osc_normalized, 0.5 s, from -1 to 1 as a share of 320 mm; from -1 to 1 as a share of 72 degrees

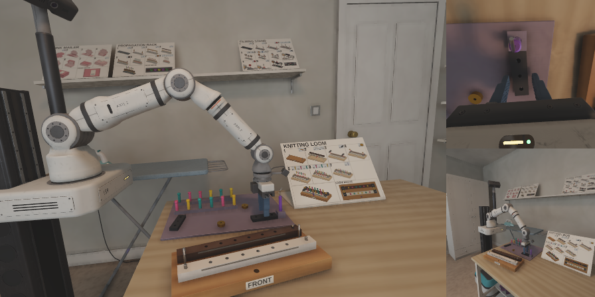R 710 34 44, 0 -1 -100, 12 -99 1, 41. Base. Camera 550 -695 406, 2 99 -15, 100 -3 -6

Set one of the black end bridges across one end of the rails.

[-0.002, 0.003, -0.066, 0.000, 0.000, 0.000, 0.25, 0.000, 0.000, 0.000]
